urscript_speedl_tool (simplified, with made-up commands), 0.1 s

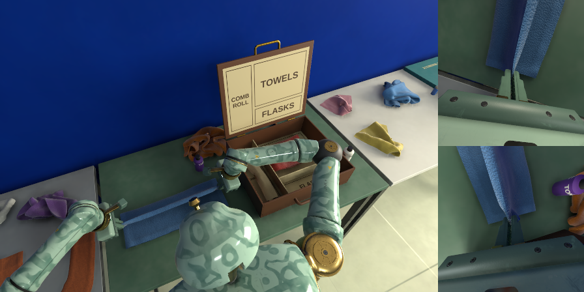R -31 838 526, -29 95 14, -36 -24 90, 4. L -394 840 373, 8 95 29, 37 25 -90, 4. Base. Camera 924, -3 75 66, 100 5 0

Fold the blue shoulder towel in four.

right: speedl(in_tool([-0.009, -0.072, 0.042, -0.07, -0.02, -0.02]), a=5)
right: rq_move(252)
left: speedl(in_tool([-0.012, 0.069, 0.040, 0.07, 0.03, 0.06]), a=5)
left: rq_move(251)
set_base([0.000, 0.000, 0.00])
